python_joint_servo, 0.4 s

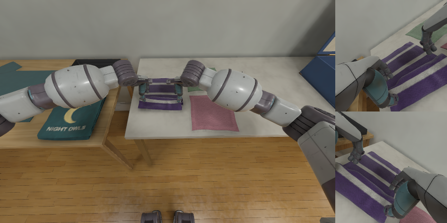R joints 78 39 -67 110 37 -80 62, 706 -63 73, -8 4 -100, 99 7 -8, 53, tips 21 22 153, 30 95 155, 6 94 155. L joints 86 48 -77 112 42 -70 64, 710 137 75, -7 -4 -100, -100 6 7, 53, tips 21 -21 153, 30 -95 155, 5 -95 155. Torso joints 473. Base. Head 0 54. Camera 193 0 624, 58 0 -81, 0 -100 0
right.servo_j([1.362, 0.672, -1.174, 1.922, 0.645, -1.388, 1.077])
right.gripper.move(0.053)
right.move_thumb(0.021, 0.022, 0.153)
right.move_index(0.030, 0.095, 0.155)
right.move_middle(0.006, 0.094, 0.155)
left.servo_j([1.506, 0.842, -1.352, 1.946, 0.736, -1.230, 1.119])
left.gripper.move(0.053)
left.move_thumb(0.021, -0.021, 0.153)
left.move_index(0.030, -0.095, 0.155)
left.move_middle(0.005, -0.095, 0.155)
torso.move(0.473)
base.move(0.000, 0.000, 0.000)
head.move(0.001, 0.950)

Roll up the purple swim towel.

right.servo_j([1.346, 0.688, -1.199, 1.983, 0.550, -1.375, 1.133])
right.gripper.move(0.055)
right.move_thumb(0.021, 0.020, 0.153)
right.move_middle(0.006, 0.096, 0.154)
left.servo_j([1.477, 0.859, -1.356, 2.009, 0.629, -1.225, 1.181])
left.gripper.move(0.055)
left.move_thumb(0.021, -0.020, 0.153)
head.move(0.001, 0.952)
